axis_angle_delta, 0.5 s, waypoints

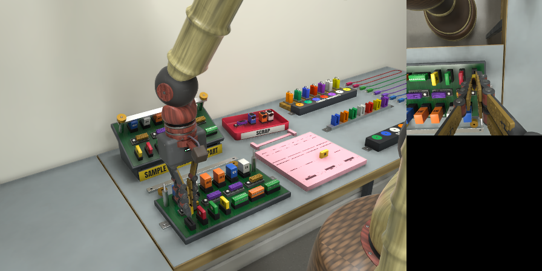R 427 217 83, 0 0 -100, 3 100 0, 7. Base. Camera -161 513 589, 77 -45 -46, -53 -84 -6

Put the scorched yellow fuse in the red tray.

position: 9.0 -16.6 3.4; rotation: 0.00 0.02 1.00 21.6; gripper: 0.0
base: 0.0 0.0 0.0
